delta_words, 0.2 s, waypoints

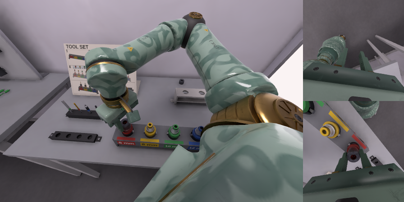R -94 319 196, 0 100 0, -60 0 -80, 35. L -433 258 -217, 0 100 0, -68 0 74, 35. Base. Head -46 46. Camera 1310, 0 72 70, 100 0 0

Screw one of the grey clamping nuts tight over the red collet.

R right 0 cw 27 close 35 L right 0
